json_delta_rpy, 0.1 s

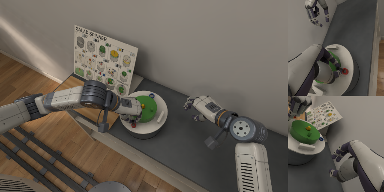R 580 -207 198, 17 30 -94, 47 81 35, 27, tips 15 26 124, 24 68 126, 6 68 125, -9 40 66, -21 39 60. L 445 -14 174, 0 0 -100, -64 76 0, 1, tips 15 -34 124, 17 -56 126, 6 -45 63, -11 -43 56, -22 -42 51. Base. Camera 241 -194 753, 47 29 -83, 49 -87 -2

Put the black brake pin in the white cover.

{"right": {"grip": 0.27}, "left": {"position": {"x": 0.0, "y": 0.1, "z": -1.1}, "grip": 0.00}}
